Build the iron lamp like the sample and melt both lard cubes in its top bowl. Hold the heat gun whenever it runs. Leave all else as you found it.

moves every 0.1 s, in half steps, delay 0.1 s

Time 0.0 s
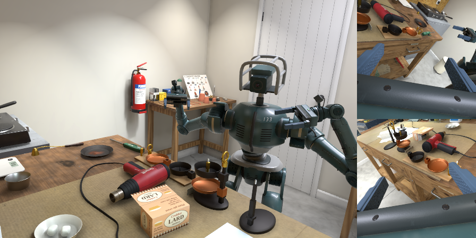C515 R499569581501525403400499499110e515621668 L607562513402521504499474597110e694617498

hold
R500498500 L500498500
R500490500e500490500 L500490500e500490500
R500478500e500478500 L500478500e500478500
R500468500e503466501 L500468500e501468502
R500458500e500458500 L500460500e500458500
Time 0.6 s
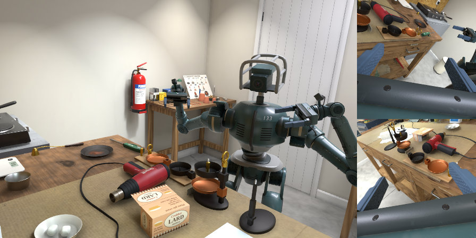C515 R499566581501525403400499499110e515616668 L607558513402521504499474597110e694612498

R500450500e496452500 L500450500e500450496
R500448500e493450500 L500448500e500446496
R500454500e497456499 L500454500e501454497
R500460500e500460500 L500460500e500460500
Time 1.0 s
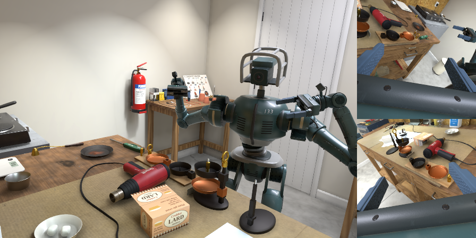C515 R499555581501525403400499499110e513606668 L607548513402521504499474597110e694601497

R500460500e500460500 L500458500e500460500
R500458500e500458500 L500456500e500458500
R500458500e500458500 L500458500e500458500
R500460500e500460500 L500462500e500462500
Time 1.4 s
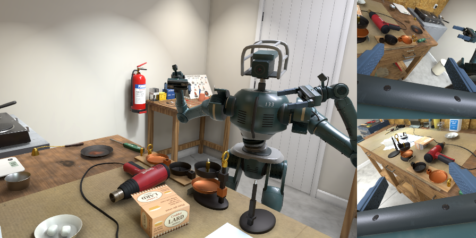C515 R499546581501525403400499499110e513597668 L607539513402521505499474597110e694592497

R500462500e502462499 L500462500e500462500
R500460500e502460499 L500460500e500460500
R500460500e500460500 L500458500e500460500
R500462500e503462501 L500462500e500462500
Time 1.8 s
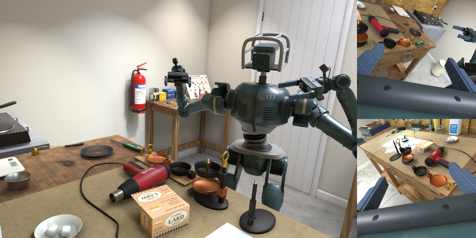C515 R499538581501525403400499499110e513588668 L607530513402521504499474597110e694583497

R500462500e503462501 L500464500e501464502
R500460500e500458500 L500460500e500460500
R500460500e500460500 L500460500e500460500
R500460500e500460500 L500458500e500458500
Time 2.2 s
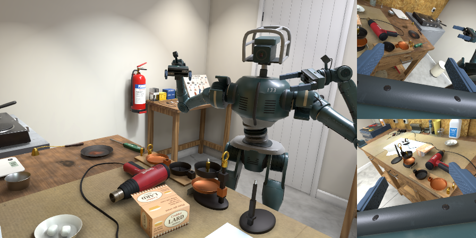C515 R499529581501525403400499499110e514579668 L607521513402521504499474597110e694575497

R500462500e502462499 L500460500e500460500
R500460500e502460499 L500460500e500462500
R500466500e506464501 L500468500e500468504
R500474500e508472502 L500476500e500476507
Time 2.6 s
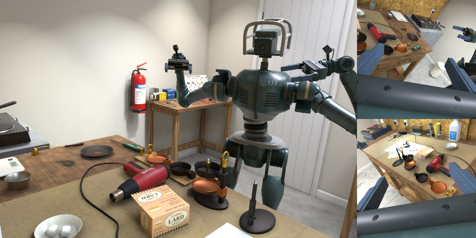C515 R499520581501525403400499499110e514571668 L607513513402521504499474597110e694567498

R500486500e506484501 L500486500e500486504
Le501496502
hold
L500498500
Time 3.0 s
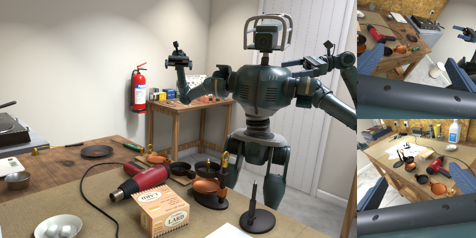C515 R499518581501525403400499499110e515569668 L607511513402521504499474597110e695565498

hold
hold
B503501503
B514506513
B529512528
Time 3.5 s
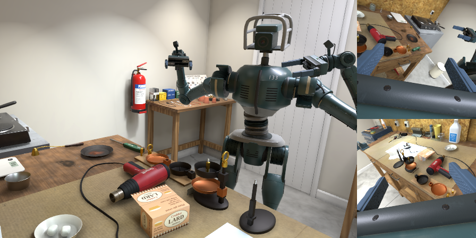C515 R499518578502525403400499497110e514569664 L608510512402521503497474597110e696565497

B541518540
B546520545
B544520542
B535516534
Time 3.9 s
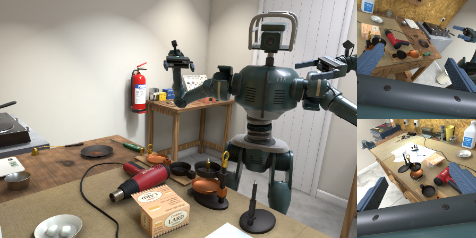C515 R502518543515525404401499485110e506569632 L618511491403521491485474595110e707565488

B521509520
hold
hold
hold
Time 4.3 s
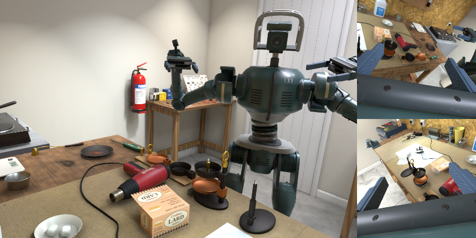C515 R503518533518525405402499481110e504569622 L622510486403521488482474595110e710565486

hold
hold
hold
hold
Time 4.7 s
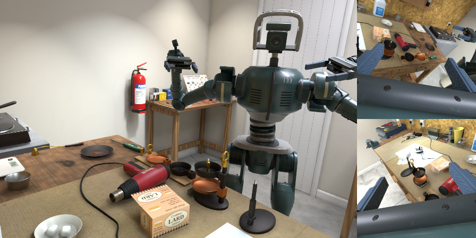C515 R503518534518525405402499481110e504569622 L622510486403521488482474595110e710565486

hold
R499500498501500502500
R499500498502500503500
R497500499503500505500
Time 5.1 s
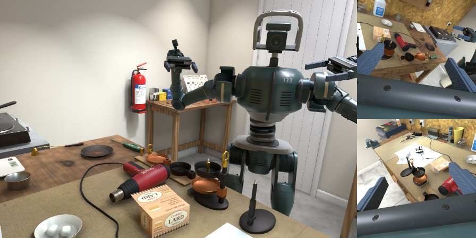C515 R503518533518526405402498481110e504569622 L622510486403521487482474595110e710565486

R496500498504502507500e497480507
R494498494508502509500e493472511
R494498494510500513500e488468507
R493498493510500515500e487466506
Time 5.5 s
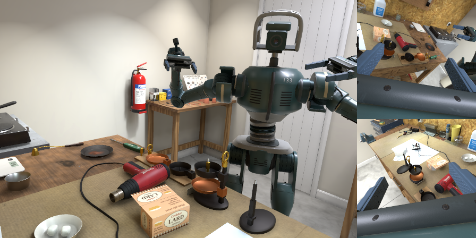C515 R502518533515532407402492482110e502563623 L622510486403521487482474595110e710565486

R492496491511500517500e486460504
R493496488512500519500e485454502
R492496484513498520500e481454500
R493498481514496519500e478452495
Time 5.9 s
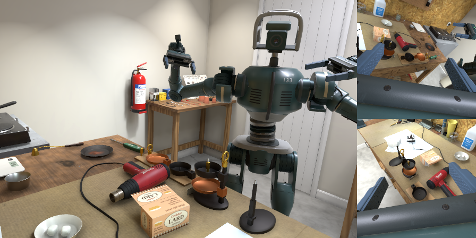C515 R500517530510542410404480480110e499554624 L622510486403521487482474595110e710565486

R493496478515496521500e476446489
R497496476514494522500e478450488
R501498471515490524500e476446480
R501500467515488524500e473446472
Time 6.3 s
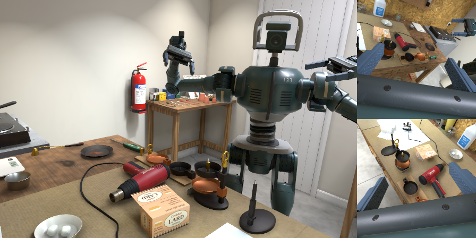C515 R500516525507554416410468472110e493543621 L622510486403521487482474595110e710565486

R502502461514488522500e472450466
R502504458513486520500e470458460
R506506456514482519500e471460454 Le501500502
R509512454513482518500e474466450
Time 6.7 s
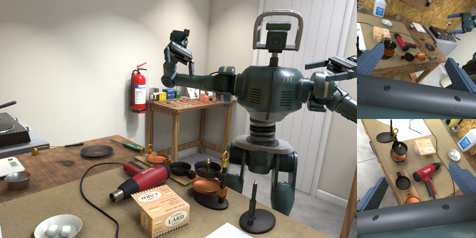C515 R500517516506564423420457458110e487533612 L622510486403521487482474595110e710565486

R512516450512480516500e472478444
R512518448511478514500e472486440
R512524448509478511500e475496438
R512530450507478507500e479508440
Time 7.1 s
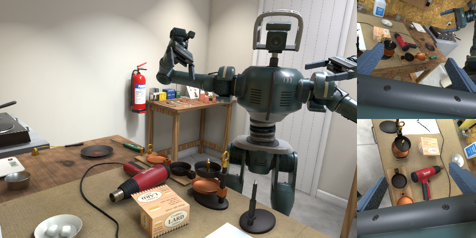C515 R503521505511571430432454443110e481530599 L622510486403521487482474595110e711565486

R513536452507478503500
R512540455507480500500e483522442
R509544457506482499500e487536445 Le499500498
R506548461504482495500e492546449 Le501500502
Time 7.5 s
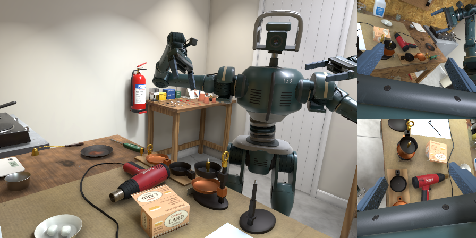C515 R505529495520574436442456431110e478535587 L622510486403521487482474595110e711565486

R503558463505484492500e495558451
R499564468505486490500e500562462
R496562474504490488500e505562471
R493566481504492488500e510566478
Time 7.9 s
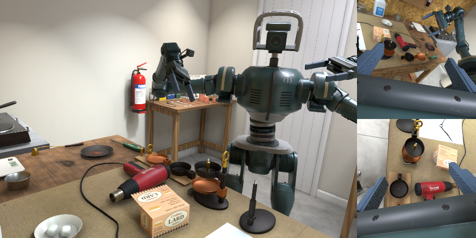C515 R505542488532575442447463423110e478548578 L622510486403521487482474595110e711565486

R490570487505496485500e514568489
R485572495505498485500e518568498
R482574502505500485500e522566505
R481576507506504487500e525562510
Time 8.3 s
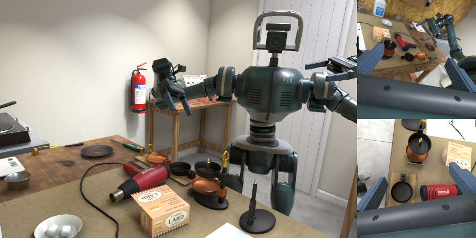C515 R503558487542572445446472421110e481563578 L622510486403521488482474595110e711565486

R479576511508506486500e527558516
R478576518508506486500e529554520
R479576523509506488500e529550524
R479572527507508489500e530544529
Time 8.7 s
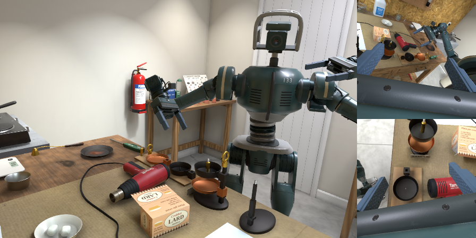C515 R498575490547571447440482422110e488575582 L622510486403521487482474595110e711565486

R480568532508510490500e531538530
R481564533508510490500e529532531
R482562535509508492500e528528530
R484556536507508493500
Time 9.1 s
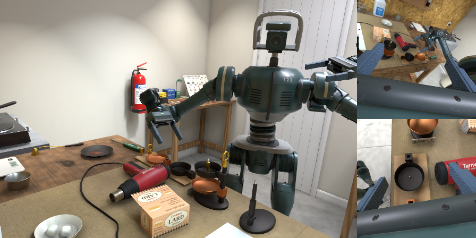C515 R494589498549570448433491426110e494582589 L622510486403521487482474595110e711565486

R486550535507508493500
R488542531506508494500
R491534527505506497500
R493528523505504497500
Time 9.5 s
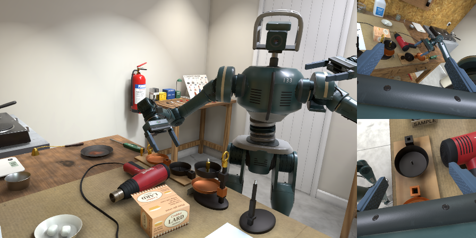C515 R491598504549570448429497430110e499586594 L622510486403521487482474595110e711565486

R494522518505504497500
R496514512
R497508507
hold
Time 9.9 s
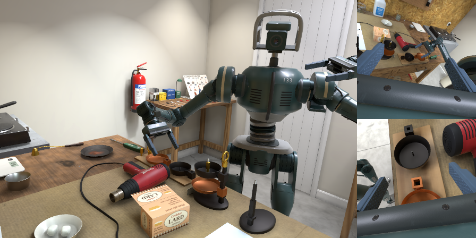C515 R490602507549570449428500431110e501586597 L622510486403521487482474595110e711565486

R500500500
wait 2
R504516500500500500460
R506534499500502500460e517516501
R507546500500502500460e521520503
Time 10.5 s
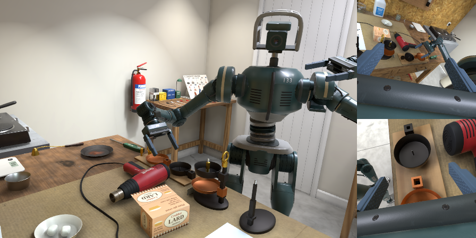C515 R491604507549571449428500431101e502588597 L622510486403521487482474595110e711565486

R507548500501502502460e519518504
R507542500501502502460
R506530501500500500460
R503518501500500500460
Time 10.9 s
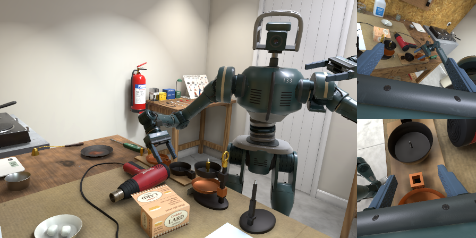C515 R492613507548571448427500432065e506591598 L622510486403521487482474595110e711565486

R502506499500500500460
R502500499500500500460
R500500500500500500460
R500500500500500500467
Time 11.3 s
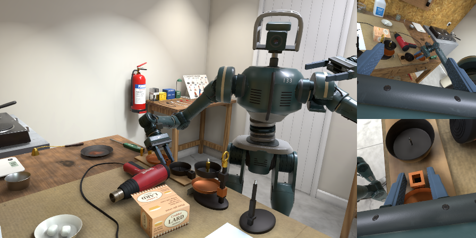C515 R493615507548571448427500432029e506591598 L622510486403521487482474595110e711565486

hold
hold
hold
hold
R502474496500502500500
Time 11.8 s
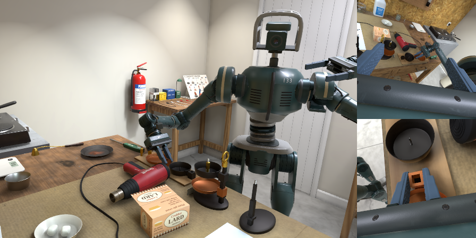C515 R493615507548571448427500432023e506591598 L622510486403521487482474595110e711565486

R506448494500504500500
R513434487500508500500
R523436481502514499500
R539446471500522500500
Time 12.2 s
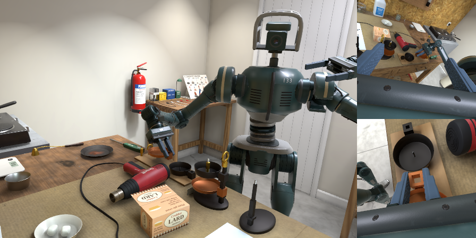C515 R495603505545571446423500437023e503589597 L622510486403521487482474595110e711565486

R555456459500532500500e514516492
R573464447502542499500e519524481
R587464439502550499500e513524468
R596464435500554500500e508524445
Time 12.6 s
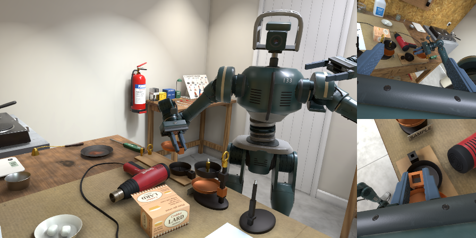C515 R510594494527572435407500462023e506593593 L622510486403521487482474595110e711565486

R595464436500554500500e507528413
R591466434502554499500e514530376
R585466433502554499500e533528348
R575470435500548500500e544518350
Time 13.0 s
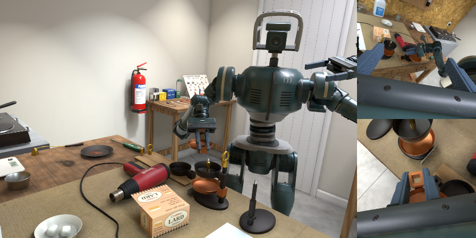C515 R530587480499572430400500502023e510599568 L622510486403521487482474595110e711565486

R564476439500540500500e525490369
R559480440500536500500e478444377
R556484435502536499500e457410371
R552486428502536499500e481404371
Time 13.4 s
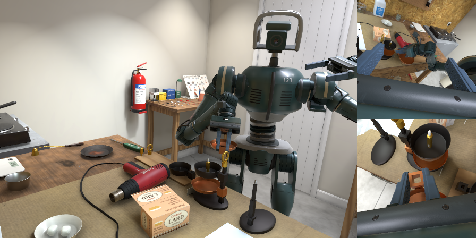C515 R544582466478571433405500531023e509589540 L622510486403521487482474595110e711565486

R551488416502538499500e521412374
R555490402502540499500e549414378
R551494393502538499500e560410392
R545496387499536498500e566404405
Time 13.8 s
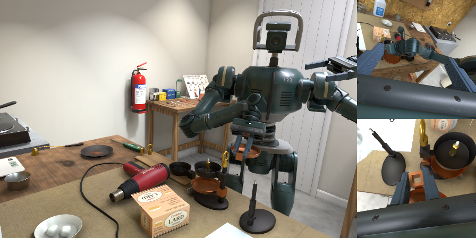C515 R554580446459571442418499557023e518570514 L622510486403521487482474595110e711565486

R537498392499532498500e567404423
R529502402501526497500e571414440
R520504419501520497500e565434460
R513504445501512497500e550452474
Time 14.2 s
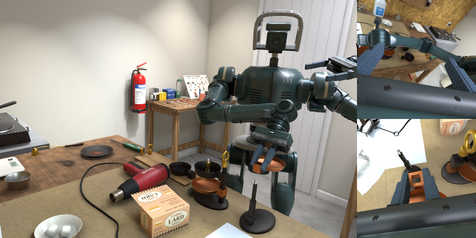C515 R560580425448570452432499573023e533552500 L622510486403521487482474595110e711565486

R509502469501506497500e531470485
R504502488
hold
hold
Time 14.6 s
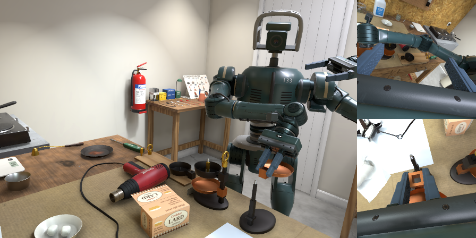C515 R561580420447571453434500575023e537548498 L622510486403521487482474595110e711565486

R499498498
R491484489e497484499
R484470477500498500500e497460495
R474466469500496500500e494448494
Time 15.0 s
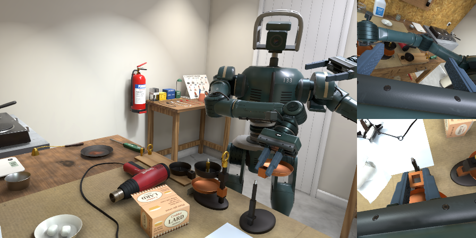C515 R559577418447571453433500574023e537544498 L622510486403521487482474595110e711565486

R467470466e494460499
R469486470e498482501
R479506478
R488524489
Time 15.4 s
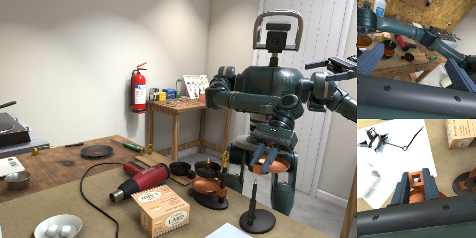C515 R553574412448571452432500574023e537539497 L622510486403521487482474595110e711565486

R495532496
R499534498
R500536500
R501546502
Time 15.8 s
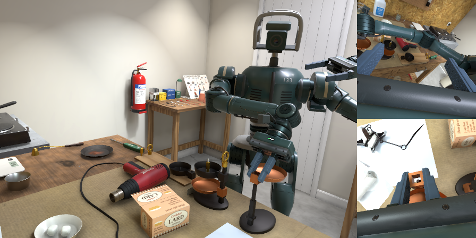C515 R553582411448571452432500574023e537543498 L622510486403521487482474595110e711565486

R501554502
R500550500
R500544500
R501546502
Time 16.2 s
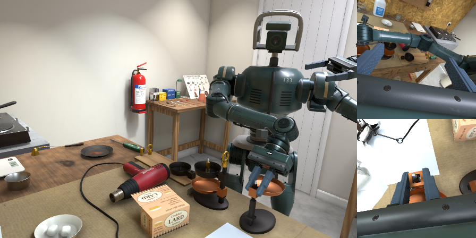C515 R553593411448571452432500574023e538548498 L622510486403521487482474595110e711565486

R500548500
R503552501e508516502
R503546501e509506499
R501534502
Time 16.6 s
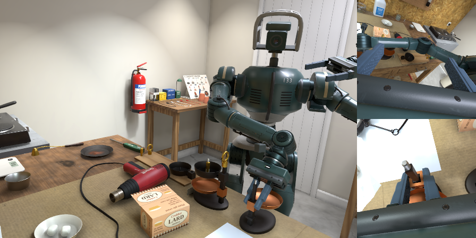C515 R552603411448570452432500574023e540552498 L622510486403521487482474595110e711565486

R501522502
R501512502
hold
hold
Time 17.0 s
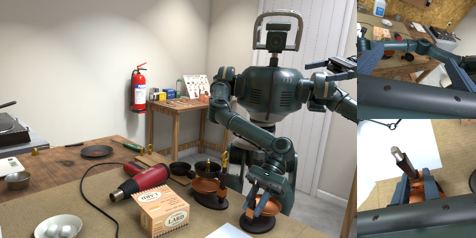C515 R552606411448570452432500574023e541553499 L622510486403521487482474595110e711565486

R501500502499500498517
hold
hold
hold
hold
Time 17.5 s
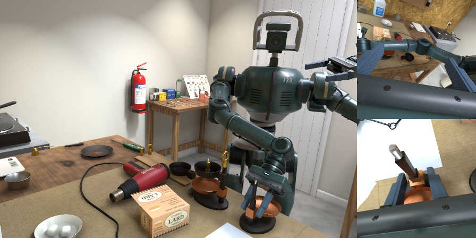C515 R553606411448571452432500573040e540553499 L622510486403521487482474595110e711565486

hold
R512480511
R528462525
R535452537501498502500
R533452545501496502504
